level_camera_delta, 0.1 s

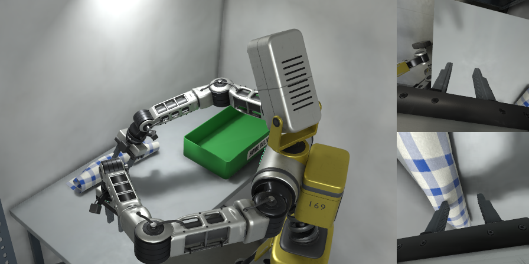R -223 1200 1382, -42 91 -3, 69 30 -66, 55. L -189 1129 1029, 0 100 0, -75 0 67, 40. Base. Camera 1262, 3 60 80, 100 -5 0

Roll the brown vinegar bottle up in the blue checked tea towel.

R481498518502500501500 L500500500500500500500 B500500500
